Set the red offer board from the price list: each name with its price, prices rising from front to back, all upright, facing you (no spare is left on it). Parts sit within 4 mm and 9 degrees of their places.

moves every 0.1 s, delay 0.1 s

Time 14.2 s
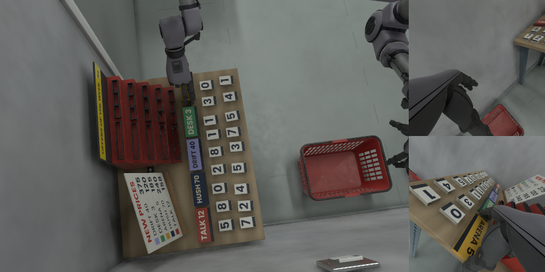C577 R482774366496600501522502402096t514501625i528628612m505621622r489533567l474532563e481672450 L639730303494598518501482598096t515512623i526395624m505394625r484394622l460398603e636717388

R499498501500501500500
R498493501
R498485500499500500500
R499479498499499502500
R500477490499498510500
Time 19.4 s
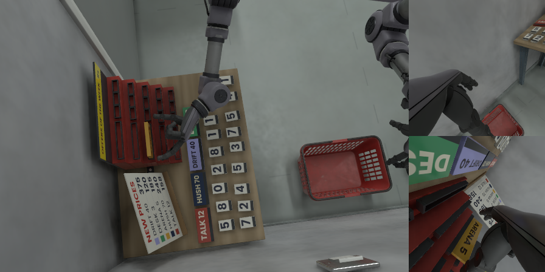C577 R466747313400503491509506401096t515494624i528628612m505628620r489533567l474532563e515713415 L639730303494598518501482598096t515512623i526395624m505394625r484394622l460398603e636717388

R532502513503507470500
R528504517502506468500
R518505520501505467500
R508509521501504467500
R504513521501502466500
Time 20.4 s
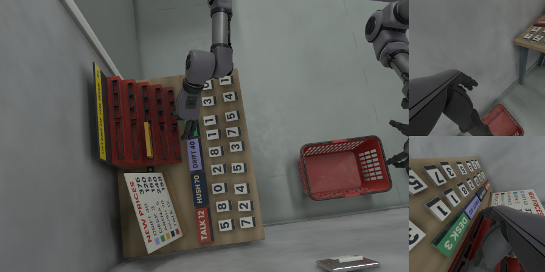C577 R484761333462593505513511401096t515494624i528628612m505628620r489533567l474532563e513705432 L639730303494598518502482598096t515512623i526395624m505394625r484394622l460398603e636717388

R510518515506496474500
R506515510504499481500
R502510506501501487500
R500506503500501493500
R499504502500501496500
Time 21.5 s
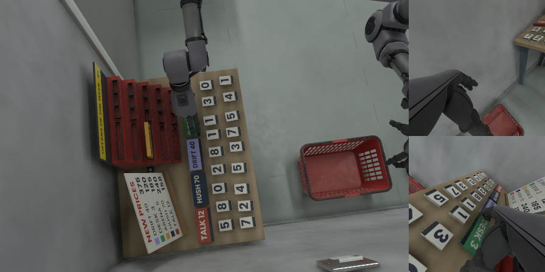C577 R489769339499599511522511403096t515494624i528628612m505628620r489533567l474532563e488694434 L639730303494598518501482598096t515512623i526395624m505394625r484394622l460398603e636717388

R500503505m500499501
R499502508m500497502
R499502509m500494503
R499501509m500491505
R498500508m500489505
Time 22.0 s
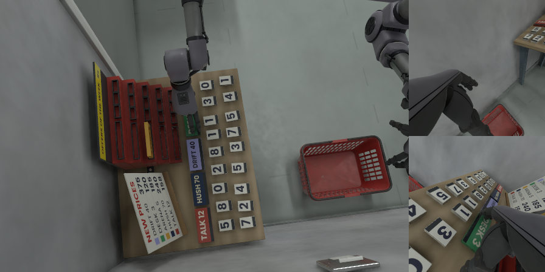C577 R489771341498599510522510403096t515494624i528628612m505631618r489533567l474532563e489693435 L639730303494598518501482598096t515512623i526395624m505394625r484394622l460398603e636717388

R499496506m500489505
R499493502501500499500m500490505
R494496492498500495500m500496502
R488501482495500491500m500505498
R488503482495500491500m500508496
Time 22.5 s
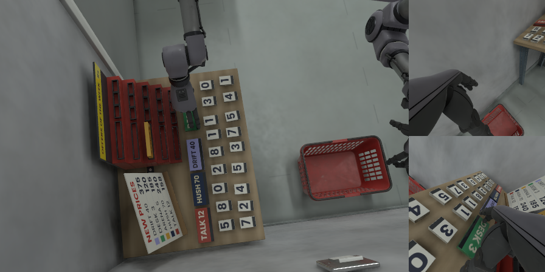C577 R488769342501600509522508403096t515494624i528628612m505619624r489533567l474532563e483689436 L639730303494598518501482598096t515512623i526395624m505394625r484394622l460398603e636717388

R492502488497500493500
R497502495m500504498
R498501498499500499500
hold
hold
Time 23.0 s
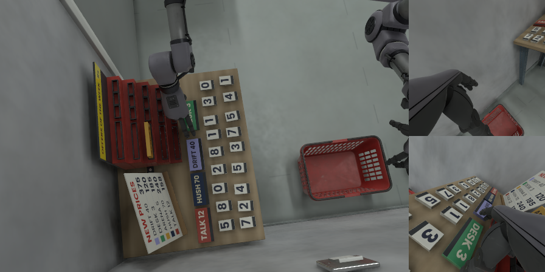C577 R484770336511599504523501403096t515494624i528628612m505628620r489533567l474532563e477687431 L639730303494598518501482598096t515512623i526395624m505394625r484394622l460398603e636717388

R500500500
hold
hold
R500500504500501500500
R500501507
R500505506
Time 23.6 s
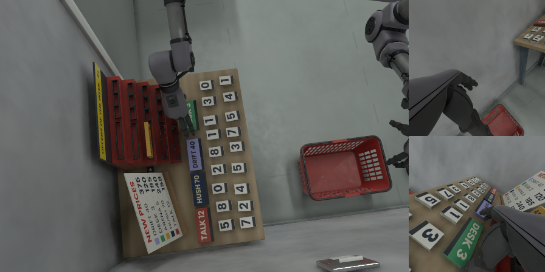C577 R484770337511599504522501402096t515494624i528628612m505628620r489533567l474532563e477687431 L639730303494598518501482598096t515512623i526395624m505394625r484394622l460398603e636717388

R500509502
R500509499
R500507499
hold
hold
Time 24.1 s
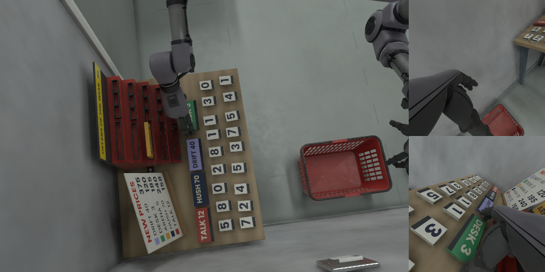C577 R484774337511599503522501402096t515494624i528628612m505628620r489533567l474532563e479689431 L639730303494598518501482598096t515512623i526395624m505394625r484394622l460398603e636717388

hold
Rt500511501m500492503
hold
hold
Rt500507499m500495501
Rt500506500m500493502
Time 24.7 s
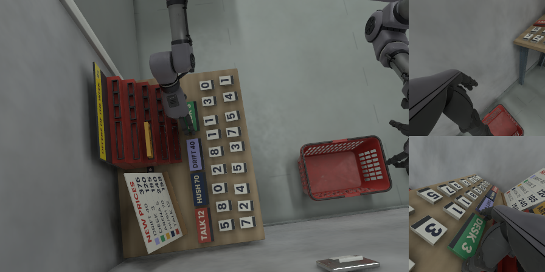C577 R484774338511599504522501402096t515502625i528628612m505623622r489533567l474532563e480689431 L639730303494598518501482598096t515512623i526395624m505394625r484394622l460398603e636717388

Rm500491502
Rt499506501m500488504
Rm500487504
Rt499510502m500489504
hold
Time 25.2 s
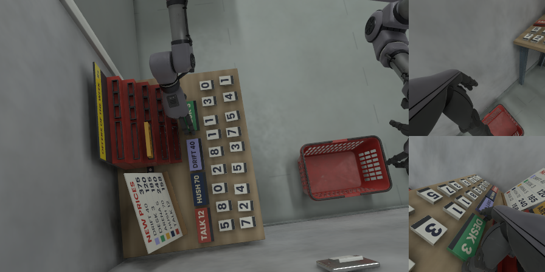C577 R484774338511599504522501402096t514500624i528628612m505620622r489533567l474532563e480689431 L639730303494598518501482598096t515512623i526395624m505394625r484394622l460398603e636717388

hold
hold
R499498501500500499500
R499494501
R499486500
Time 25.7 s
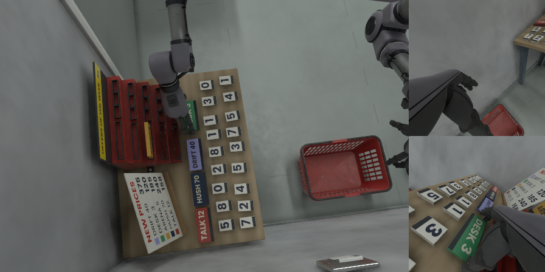C577 R484773338512599504522501402096t514500625i528628612m505621622r489533567l474532563e479688431 L639730303494598518501482598096t515512623i526395624m505394625r484394622l460398603e636717388

R500479499499500501500
R504478498499499509500
R508481496499500518500
R511483491495503525500
R508484485490506530500
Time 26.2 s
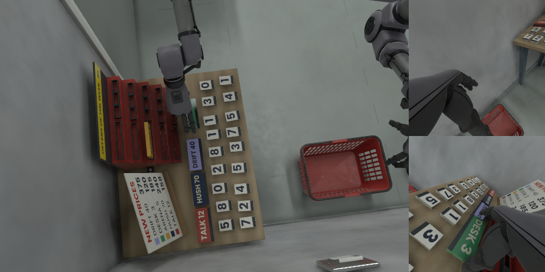C577 R485763337495600502522503402096t514500625i528628612m505621622r489533567l474532563e480686435 L639730303494598518501482598096t515512623i526395624m505394625r484394622l460398603e636717388

R505486483490507534500
R503489483494508535500
R501492483498506535500
R500494480501505536500
R499498476502501535500
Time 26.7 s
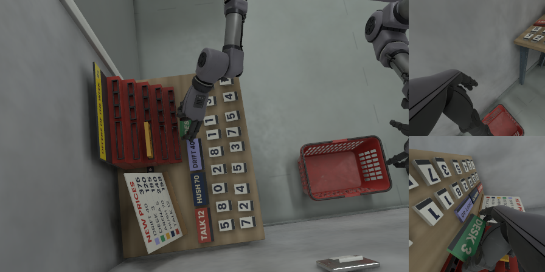C577 R484756328438579495509500400096t514500625i528628612m505621622r489533567l474532563e526706433 L639730303494598518501482598096t515512623i526395624m505394625r484394622l460398603e635717388

R496503473502496534500
R491509475502493531500
R487512480502492526500
R487511485502494520500
R489507491501497513500
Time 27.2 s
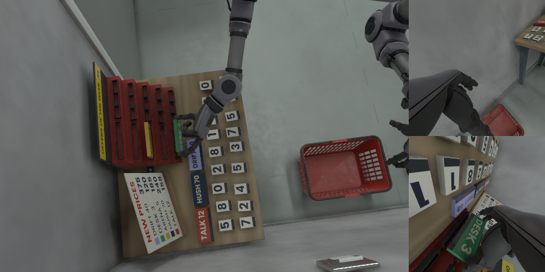C577 R480758315407535490514510401096t514501625i528628612m505621622r489533567l474532563e531712420 L639730303494598518501482598096t515512623i526395624m505394625r484394622l460398603e636717388

R494504496501499507500
R497502499501499503500
hold
hold
hold
R500502499499501501500
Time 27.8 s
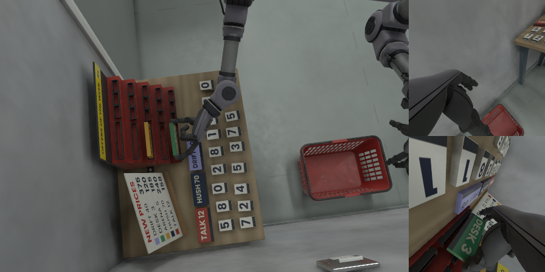C577 R477759314404527489515512402096t514500625i528628612m505621622r489533567l474532563e527713417 L639730303494598518501482598096t515512623i526395624m505394625r484394622l460398603e636717388

R500503499499502501500
R501504498
R501505497
R500505499498500500500
R500505501497500500500
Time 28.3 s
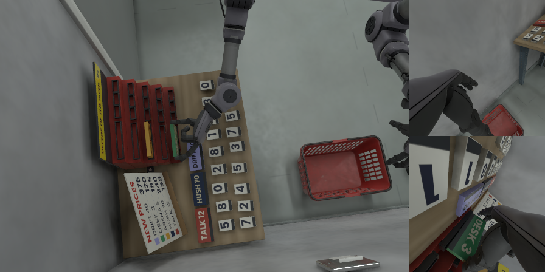C577 R477761313404526490513511401096t513500625i528628612m505621622r489533567l474532563e527714415 L639730303494598518501482598096t515512623i526395624m505394625r484394622l460398603e636717388

R500506502
R500505501498500500500
hold
hold
hold
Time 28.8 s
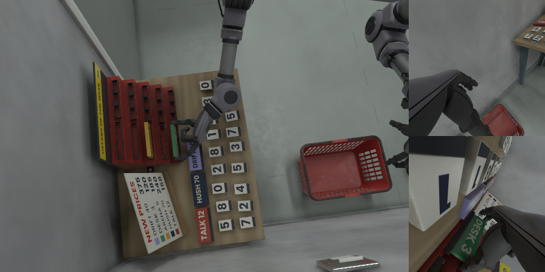C577 R477763313404525489513507401096t514500625i528628612m505621622r489533567l474532563e526714415 L639730303494598518501482598096t515512623i526395624m505394625r484394622l460398603e636717388

R500500500t504493499m500509496
Rt506493499m500512495
Rt507493499m500513494
Rt500494499m500505498
Rt497498499m500498501
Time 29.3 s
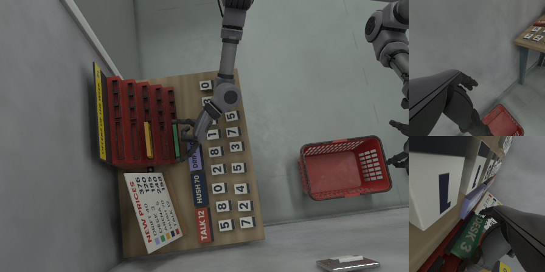C577 R477763313404525489513507401096t519494625i528628612m505632618r489533567l474532563e526714415 L639730303494598518501482598096t515512623i526395624m505394625r484394622l460398603e636717388

Rt495501500m500495503
hold
hold
hold
hold
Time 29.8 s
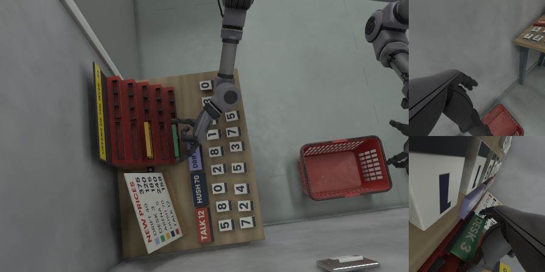C577 R477763313404525489513507401096t515493624i528628612m505629620r489533567l474532563e526714415 L639730303494598518501482598096t515512623i526395624m505394625r484394622l460398603e636717388

hold
hold
R509497501
R517493502500501499500
R517489499499505492500
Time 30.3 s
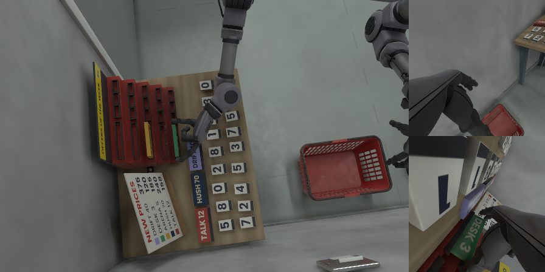C577 R480762314404525490513507401096t515493624i528628612m505628620r489533567l474532563e529714416 L639730303494598518501482598096t515512623i526395624m505394625r484394622l460398603e636717388

R511486494497510484500
R507484491499513477500
R506487491501513472500
R505494494502511469500
R502501497503507468500
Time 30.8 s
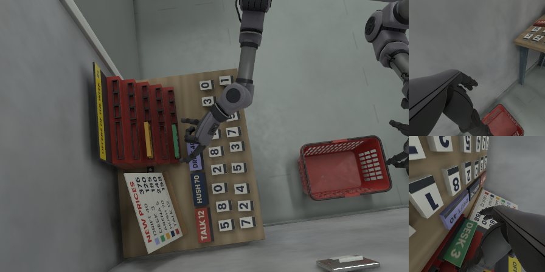C577 R485757312416555505497505400096t515493624i528628612m505628620r489533567l474532563e540714410 L639730303494598518501482598096t515512623i526395624m505394625r484394622l460398603e636717388

R502506498503502467500
R505509498503498467500
R509511497503494467500
R510512496503490469500
R509512497503489472500
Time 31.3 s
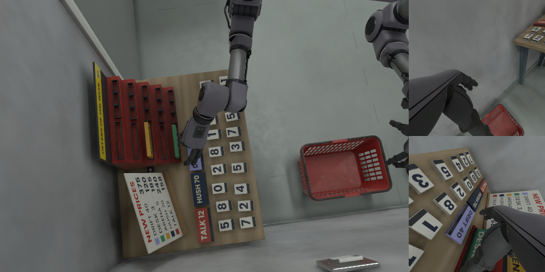C577 R489762310460591511501513401096t515493624i528628612m505628620r489533567l474532563e528716406 L639730303494598518501482598096t515512623i526395624m505394625r484394622l460398603e636717388

R506512499503490475500
R502511499501494481500
R500509499500497487500
R500506500500499493500
R499503500500499496500
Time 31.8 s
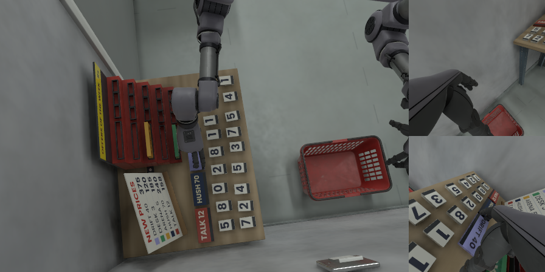C577 R493768309495599511521512403096t515493624i528628612m505628620r489533567l474532563e506713405 L639730303494598518502482598096t515512623i526395624m505394625r484394622l460398603e636717388

hold
hold
hold
hold
R500505500500501501500
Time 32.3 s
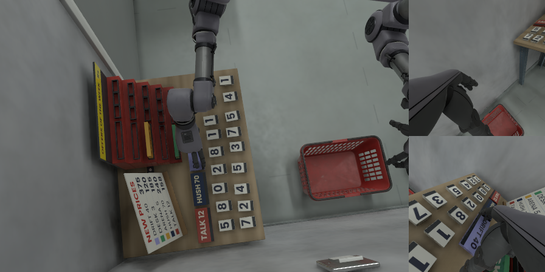C577 R493768309499599511523511403096t515493624i528628612m505628620r489533567l474532563e503712405 L639730303494598518501482598096t515512623i526395624m505394625r484394622l460398603e636717388

R501508500
R501506503
R500503506
R499502508m500498501
R499501509m500495502
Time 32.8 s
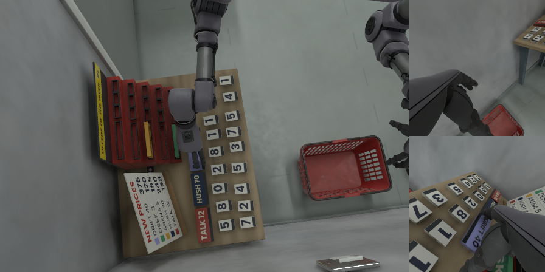C577 R493770310498599511522511403096t515493624i528628612m505631619r489533567l474532563e505713406 L639730303494598518501482598096t515512623i526395624m505394625r484394622l460398603e636717388

R499501508m500492503
R499501508m500491504
R499496506m500491504
R500492502500500501500m500492505
R500495495497500506500m500498502
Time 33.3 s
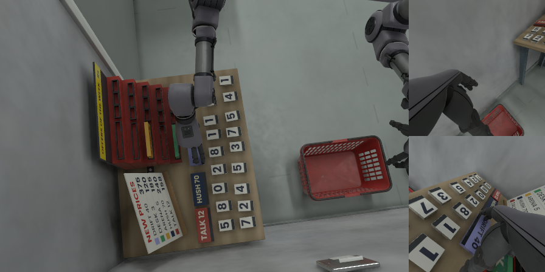C577 R493770314498599511522511403096t515493624i528628612m505624621r489533567l474532563e503711410 L639730303494598518501482598096t515512623i526395624m505394625r484394622l460398603e636717388

R500502489494500511500m500505498
R501506486493500513500m500507497
R501505486493499513500m500506497
R501503490495499510500
R500502495497500506500
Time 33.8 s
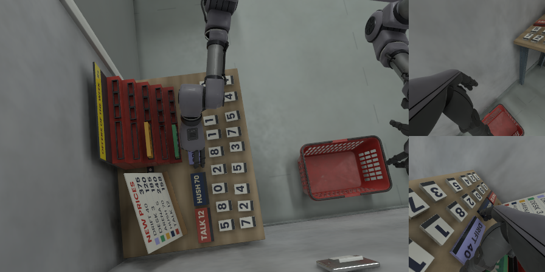C577 R492770308481598501521505402096t515493624i528628612m505627621r489533567l474532563e514714409 L639730303494598518501482598096t515512623i526395624m505394625r484394622l460398603e636717388

hold
R500501500500500501500
R500500500
hold
hold
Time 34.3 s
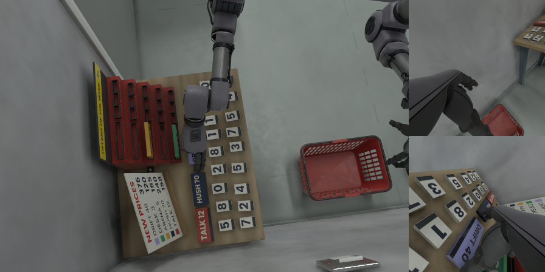C577 R492770307475597499521504402096t515493624i528628612m505629620r489533567l474532563e517715408 L639730303494598518501482598096t515512623i526395624m505394625r484394622l460398603e636717388

hold
R500500503
R500500506500499500500
R499504505
R499509502
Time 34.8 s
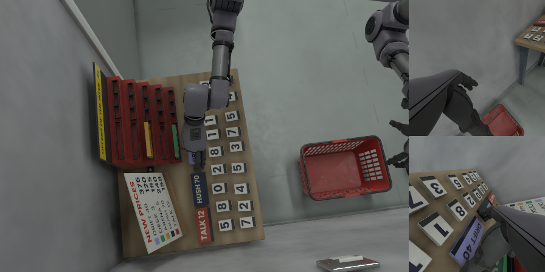C577 R492770308475597498522504402096t515493624i528628612m505629620r489533567l474532563e517715409 L639730303494598518501482598096t515512623i526395624m505394625r484394622l460398603e636717388

R500509500
R501506500
R500503500
hold
hold
